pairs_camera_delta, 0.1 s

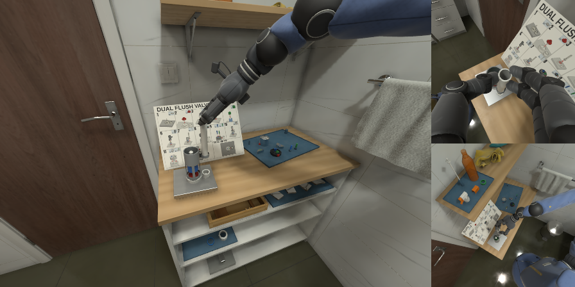R -35 -83 483, -63 53 57, 29 -52 80, 13, tips 0 -18 175, 15 19 177, -15 17 177. Base. Head 16 31. Camera 460, 0 -86 -51

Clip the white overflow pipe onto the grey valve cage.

position x=-1 y=+4 z=+3 grip=-13 thumb thumb_x=+0 thumb_y=+27 thumb_z=-13 index index_x=+0 index_y=-21 index_z=-9 middle middle_x=+0 middle_y=-21 middle_z=-9 | base forward=+0 left=+0 turn_left=+0.0
